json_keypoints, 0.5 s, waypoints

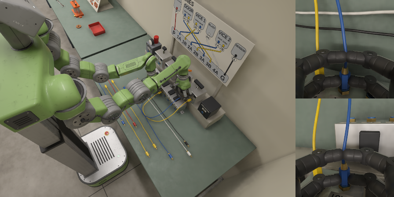R 655 -208 123, -2 -31 -95, 0 95 -31, 0, tips 19 -8 131, 18 5 131, -18 11 130, -18 -12 130. L 565 -23 32, 3 -31 -95, -1 95 -31, 0, tips 19 7 130, 18 -4 130, -18 -11 129, -18 12 129. Base. Camera 132 -598 1049, 29 45 -84, 85 -52 2
{"right": {"points": [657.3, -171.0, 237.6, 654.9, -217.4, 126.5, 655.0, -198.3, 120.3], "thumb": [18.7, -7.5, 131.3], "index": [18.4, 4.8, 131.2], "middle": [-18.4, 11.2, 129.6], "ring": [-18.4, -12.2, 129.7]}, "left": {"points": [561.8, 14.5, 145.8, 565.0, -13.1, 28.6, 565.3, -32.1, 34.8], "thumb": [18.5, 6.8, 130.1], "index": [18.4, -4.1, 130.0], "middle": [-18.4, -11.3, 129.1], "ring": [-18.4, 12.0, 129.3]}, "base": [0.0, 0.0, 0.000]}

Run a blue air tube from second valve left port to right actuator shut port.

{"right": {"points": [663.2, -170.8, 237.5, 661.0, -228.6, 130.2, 661.1, -187.1, 116.7], "thumb": [18.7, -20.0, 130.2], "index": [18.4, 19.6, 130.5], "middle": [-18.4, 20.3, 130.6], "ring": [-18.4, -20.6, 130.6]}, "left": {"points": [567.0, 14.3, 144.5, 570.3, -1.5, 23.6, 570.7, -43.5, 37.2], "thumb": [18.5, 18.8, 130.3], "index": [18.4, -19.8, 130.4], "middle": [-18.4, -19.5, 131.2], "ring": [-18.4, 20.5, 130.9]}}
